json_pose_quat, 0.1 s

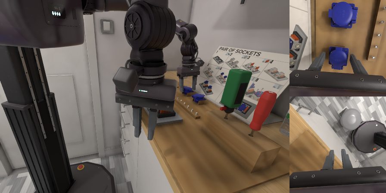R 467 -222 116, 1 0 -100, -100 5 -1, 19. L 604 297 46, 14 -6 -99, -87 -49 -9, 66. Base. Camera 512 -476 317, -17 90 -41, 98 21 5
{"right": {"position": [0.467, -0.222, 0.116], "rotation": [0.001, -0.688, 0.725, -0.004], "gripper": 0.019}, "left": {"position": [0.604, 0.297, 0.046], "rotation": [0.009, -0.859, 0.507, -0.074], "gripper": 0.066}, "base": [0.000, 0.000, 0.000]}

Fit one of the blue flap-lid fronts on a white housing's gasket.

{"right": {"position": [0.467, -0.223, 0.116], "rotation": [0.002, -0.688, 0.725, -0.003]}, "left": {"position": [0.603, 0.296, 0.050], "rotation": [0.003, -0.863, 0.505, -0.025]}}
